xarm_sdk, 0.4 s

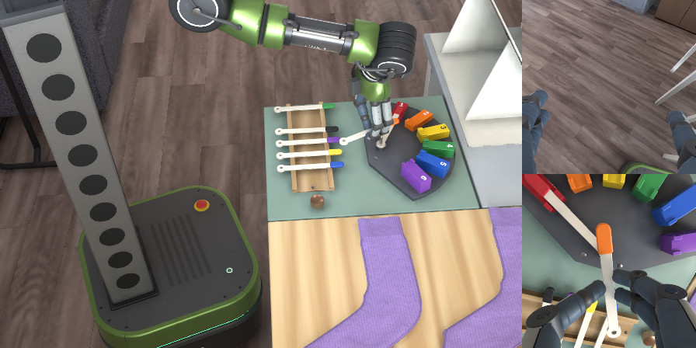R 450 -353 858, 0 -7 -100, 9 -99 7, 7, tips 0 -12 145, 12 12 146, -12 12 147. L 312 420 991, 69 13 -71, 18 -98 0, 126, tips 0 75 145, 12 -74 147, -12 -74 147. Base. Camera -58 -1256 1780, 20 67 -71, 93 -35 -7
right.set_servo_cartesian([449.8, -353.4, 857.8, 176.1, 0.2, 5.0])
right.set_gripper_position(44)
right.move_thumb(0.0, -11.9, 144.7)
right.move_index(11.5, 11.8, 146.4)
right.move_middle(-11.5, 11.8, 146.6)
left.set_servo_cartesian([311.6, 419.9, 990.7, -179.9, -44.7, 10.2])
left.set_gripper_position(850)
left.move_thumb(0.0, 75.2, 145.4)
left.move_index(11.5, -74.1, 146.5)
left.move_middle(-11.5, -74.1, 146.5)
base.move(0.0, 0.0, 0.0)

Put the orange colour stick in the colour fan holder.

right.set_servo_cartesian([532.3, -332.5, 852.0, 175.4, -0.2, 17.5])
right.set_gripper_position(0)
right.move_thumb(0.0, 2.7, 138.3)
right.move_index(11.5, -0.1, 141.5)
right.move_middle(-11.5, -0.1, 141.7)
left.set_servo_cartesian([311.5, 420.0, 990.6, -179.9, -44.7, 10.2])
base.move(-0.1, 0.0, 0.0)
